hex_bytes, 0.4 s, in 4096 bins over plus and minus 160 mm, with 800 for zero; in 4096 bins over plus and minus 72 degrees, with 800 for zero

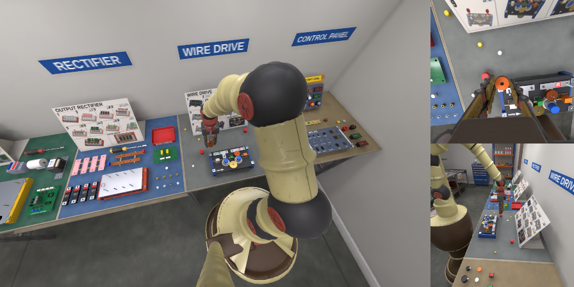R -26 754 453, -1 100 0, 99 1 12, 35. Base. Camera 1730, 0 86 51, 100 0 0

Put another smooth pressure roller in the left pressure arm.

558ABB7D1801808715CF6800800800
